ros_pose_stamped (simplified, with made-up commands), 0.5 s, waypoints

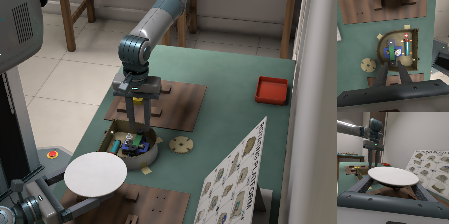R 657 -204 97, 31 95 0, 95 -31 0, 114. L 589 47 70, 0 0 -100, -89 -46 0, 34. Base. Camera 1410 -852 1093, -48 61 -63, 79 61 -2
right_pose: {position: {x: 0.6569, y: -0.2041, z: 0.0969}, orientation: {x: -0.571, y: -0.416, z: -0.572, w: 0.417}}
right_gripper: {position: 0.1142}
left_pose: {position: {x: 0.5895, y: 0.0468, z: 0.0700}, orientation: {x: -0.854, y: 0.520, z: 0.000, w: 0.002}}
left_gripper: {position: 0.0341}
base: {forward: 0.0000, left: 0.0000, turn_left: 0.000}

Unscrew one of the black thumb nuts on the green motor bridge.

right_pose: {position: {x: 0.6571, y: -0.2043, z: 0.0973}, orientation: {x: -0.571, y: -0.415, z: -0.572, w: 0.418}}
right_gripper: {position: 0.1116}
left_pose: {position: {x: 0.5894, y: 0.0465, z: 0.0530}, orientation: {x: -0.852, y: 0.523, z: -0.001, w: 0.002}}
